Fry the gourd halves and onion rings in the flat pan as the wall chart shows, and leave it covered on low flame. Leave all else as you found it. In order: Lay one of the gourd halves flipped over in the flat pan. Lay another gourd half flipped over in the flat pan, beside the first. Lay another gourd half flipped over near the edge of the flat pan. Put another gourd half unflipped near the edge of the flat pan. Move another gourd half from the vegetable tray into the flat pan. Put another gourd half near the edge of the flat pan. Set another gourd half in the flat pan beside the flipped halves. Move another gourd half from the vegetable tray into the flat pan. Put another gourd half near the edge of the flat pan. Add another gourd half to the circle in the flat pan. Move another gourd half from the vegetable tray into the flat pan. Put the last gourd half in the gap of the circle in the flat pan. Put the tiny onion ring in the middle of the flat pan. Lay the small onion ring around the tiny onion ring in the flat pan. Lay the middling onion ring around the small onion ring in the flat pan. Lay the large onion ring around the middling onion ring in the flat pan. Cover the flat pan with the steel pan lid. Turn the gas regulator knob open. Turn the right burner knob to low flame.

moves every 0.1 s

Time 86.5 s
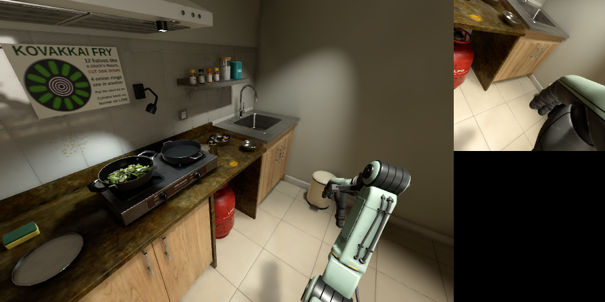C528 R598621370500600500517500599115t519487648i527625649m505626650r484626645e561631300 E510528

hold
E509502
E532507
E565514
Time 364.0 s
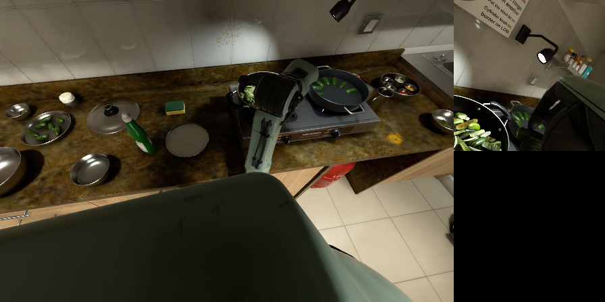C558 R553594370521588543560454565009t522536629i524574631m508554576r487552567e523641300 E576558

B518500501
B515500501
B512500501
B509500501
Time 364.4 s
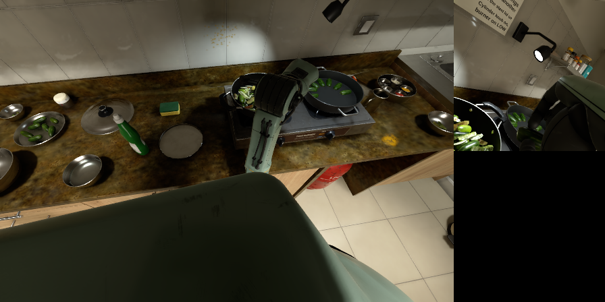C558 R553594370521588543560454565009t522536629i524574631m508554576r487552567e523641300 E576558

B505500500
B502500500
hold
hold
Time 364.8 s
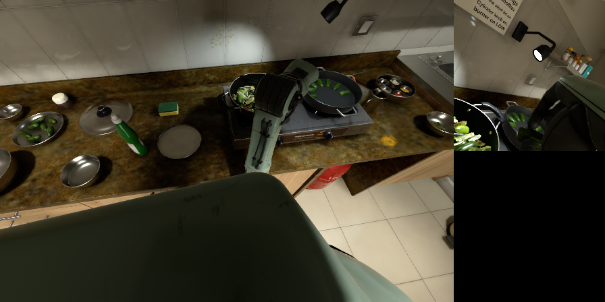C558 R553594370521588543560454565009t522536629i524574631m508554576r487552567e523641300 E576558

hold
R517505508497498500500
R535510517495497499500
R548513523493496499500t501506498i501493496
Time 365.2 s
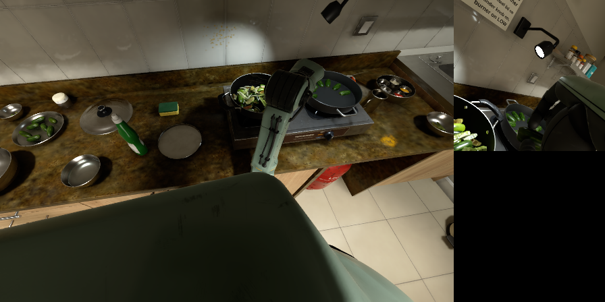C557 R560596373521589540558456568009t522536629i524574631m508554576r487552567e528640300 E576558

R554515526492494499500t501507498i501492496
R556515526493494499500t501509497i501491496
R555515525493494499500t501510496
R555515525493494499500t502512495i502490495
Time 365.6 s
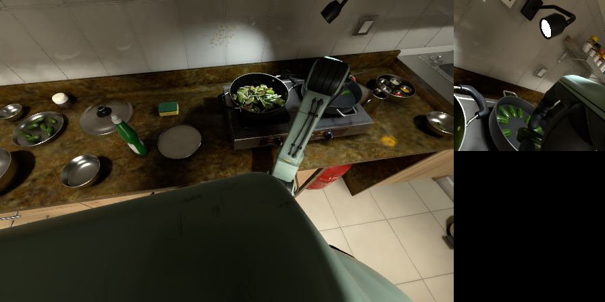C558 R583603384519594530552465578009t523536630i524573631m508554576r487552567e543634302 E576558

R556515525493494499500t501512495
R556515525494494499500
R554515524494494499500
R550514522495494499500
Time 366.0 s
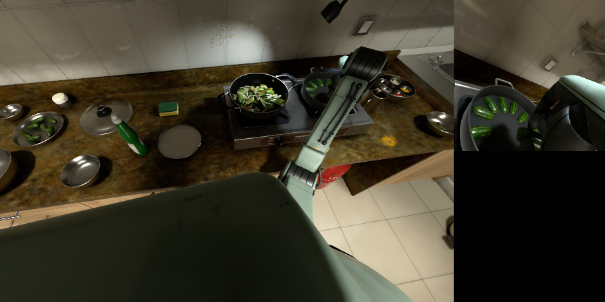C558 R607610395517597520544475586009t523536630i524573631m508554576r487552567e557624305 E576558

R547512520496494499500
R543512518496495499500
R539512516496495499500
R536512514497496499500
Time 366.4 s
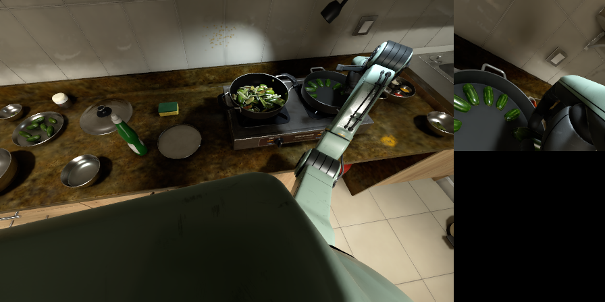C558 R626616403515598513536482591009t523536630i524573631m508554576r487552567e567612308 E576558

R530516512498497499500
R518527507499498499500
R508533503
R502529501
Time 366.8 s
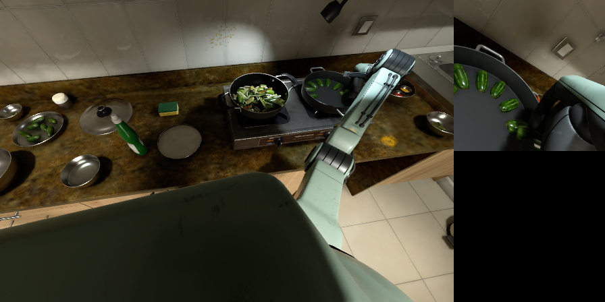C558 R634627406515598511533485593009t523536630i524573631m508554576r487552567e571608308 E576558

R500521500t501511495i502491496
R500515500t501507496i501494497
R500510500t500506497i500495498
hold
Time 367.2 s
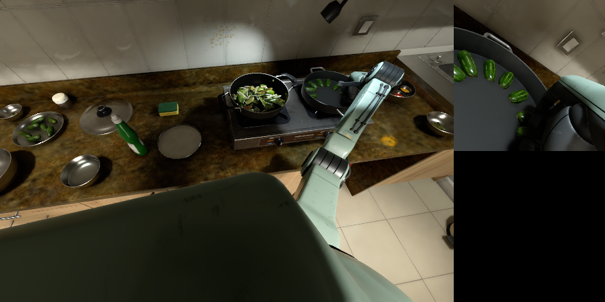C558 R635634406516598512533484593009t523536629i524574631m508554576r487552567e570611306 E576558

hold
hold
R500500499
Rt500503499i500497499
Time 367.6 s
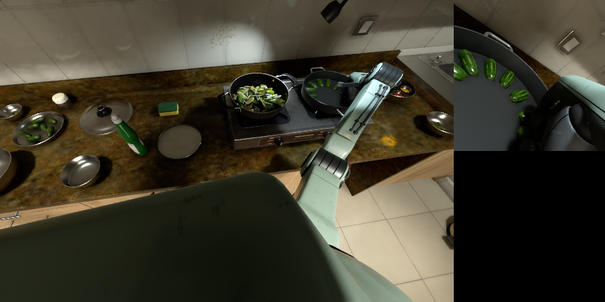C558 R635634406516598512533484593009t523536629i524574631m508554576r487552567e570611306 E576558

R500500500t500501500i500499500
Rt500499500i500501500
hold
Rt500496500i500505500m500499504r500498504
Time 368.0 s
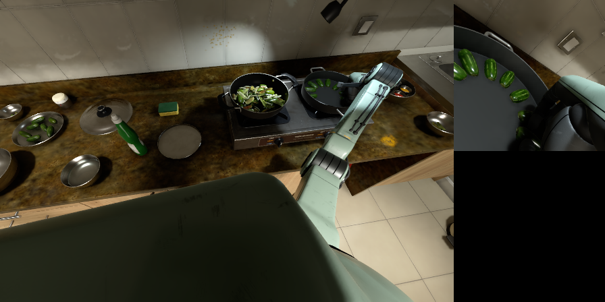C558 R635634406516598512533484593009t523536629i524574631m508554576r487552567e570611306 E576558

Rt500495500i499507500m500500507r500497507
Rt499497500m500500507r500497509
Rm500500507r500498508
R500497500m500499506
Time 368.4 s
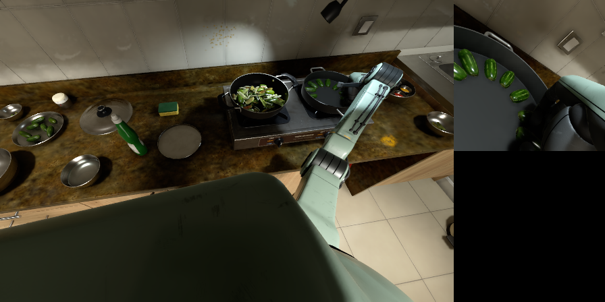C558 R635634406516598512533484593016t522532629i523581631m508553584r487549576e569611306 E576558

R500490500i500500499m500499505r500500503
R500481500
R500472499r500500501
R500467496500502501500
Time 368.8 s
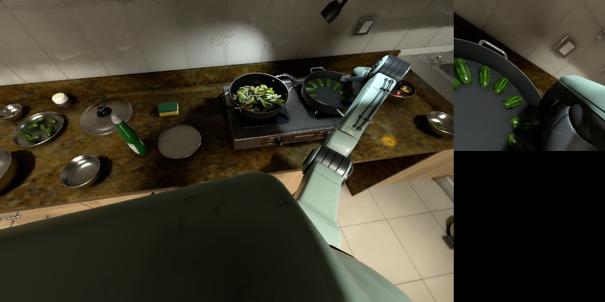C558 R635627406516598512533484593016t522532629i523581630m508552589r487548579e570608308 E576558

R500464489501509503500
R500466480502515505500
R501471474503520506500
R501476470504524507500
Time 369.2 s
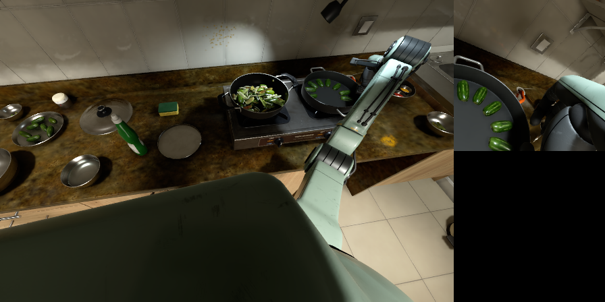C558 R635612399512598513552483583016t522532629i523581630m508552589r487548579e571608308 E576558

R501479468504525507500
R501479468504524507500
R500480469503523507500
R500484475502519506500
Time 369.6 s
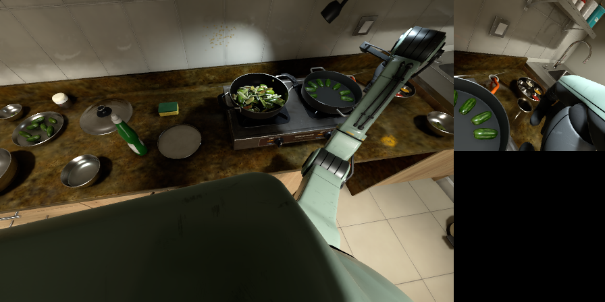C558 R634603385507598516580485558016t522532629i523581630m508552589r487548579e570611306 E576558

R500491487501510503500
hold
hold
hold
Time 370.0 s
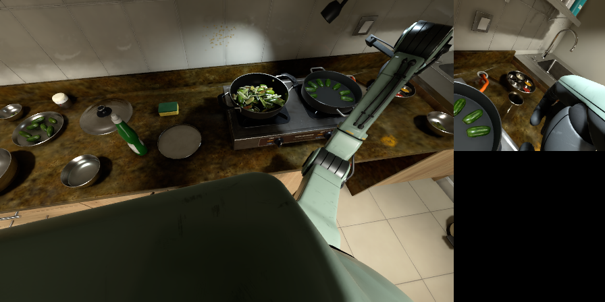C558 R634600382506598517585486550016t522532629i523581630m508552589r487548579e570610306 E576558

hold
B498500500
B495500500
B492500499
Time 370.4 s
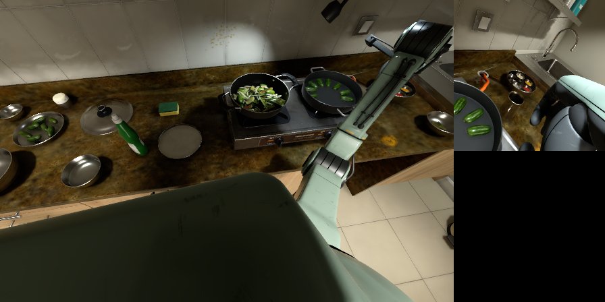C558 R634601382506598517585487551016t522532629i523581630m508552589r487548579e570610306 E576558

B489500499
B485500499
B482500499
B480500498
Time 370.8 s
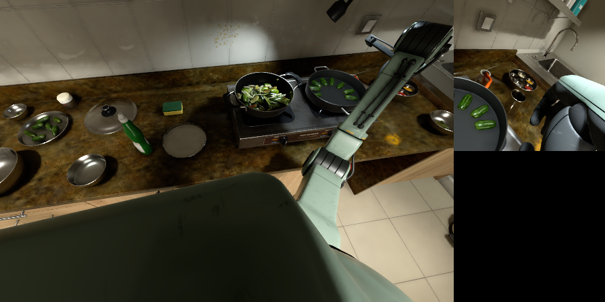C558 R634601382506598517585487551016t522532629i523581630m508552589r487548579e570610306 E576558

B478500498
B475500498
B471500498
B469500497
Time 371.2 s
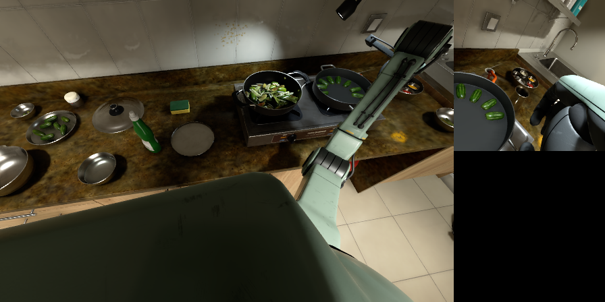C558 R634601382505598517585487551016t522532629i523581630m508552589r487548579e570610306 E576558

B466500497
B464500497
B461500497
B459500497
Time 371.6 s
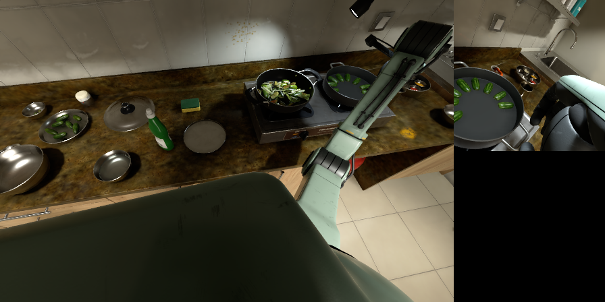C558 R634601382506598517585487551016t522532629i523581630m508552589r487548579e570610306 E576558

B456500497
B454500496
B452500496
B450500496
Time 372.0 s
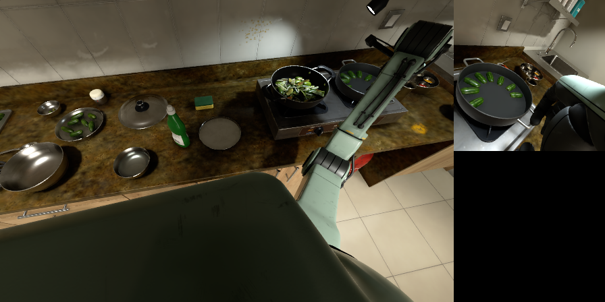C558 R634601382506598517585487551016t522532629i523581630m508552589r487548579e570610306 E576558

B448500496
B446500496
B444500496
B442500495
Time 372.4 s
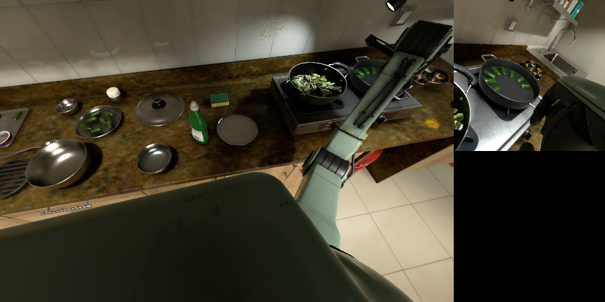C558 R634601382506598517585487551016t522532629i523581630m508552589r487548579e570610306 E576558

B441501495
B440501495
B438500497
B437500497
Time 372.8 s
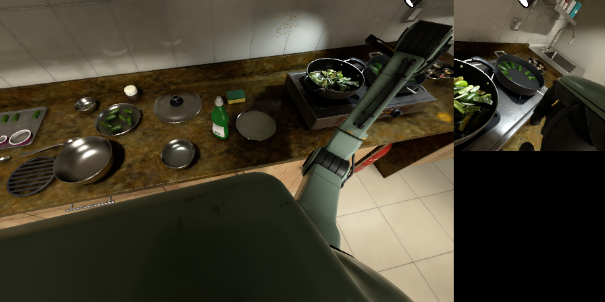C557 R634601382506598517585487551016t522532629i523581630m508552589r487548579e570610307 E576558

B436500495
B435501494
B434501495
B434500496
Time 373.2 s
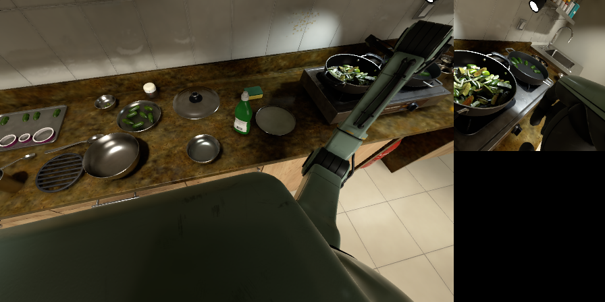C557 R634601382506598517585487551016t522532629i523581630m508552589r487548579e570610307 E576558

B433500497
B432500495
B432501494
B432501494
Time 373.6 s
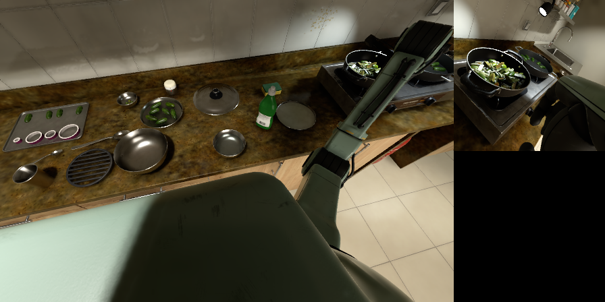C558 R634601382506598517585486551016t522532629i523581630m508552589r487548579e570610306 E576558

B432500496
B432500497
B432500495
B433501494
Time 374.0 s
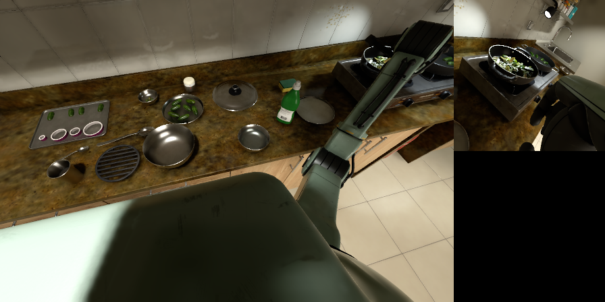C558 R634601382506598517585487551016t522532629i523581630m508552589r487548579e570610306 E576558

B433501495
B434500496
B434500497
B435500495
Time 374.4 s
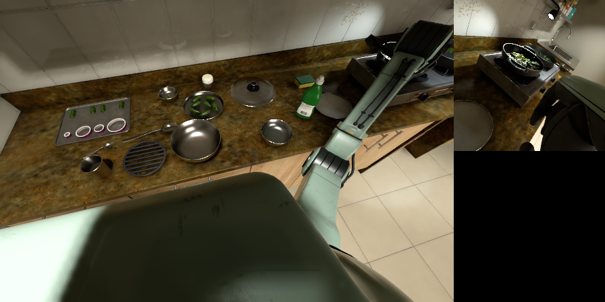C557 R634601382506598517585487551016t522532629i523581630m508552589r487548579e567610306 E576558

B437500494
B438500495
B438501495
B440501495
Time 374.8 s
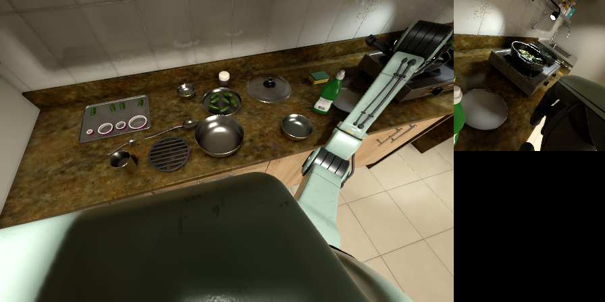C558 R634601382506598517585487551016t522532629i523581630m508552589r487548579e570610306 E576558

B441500497
B443500498
B445500496
B447500495
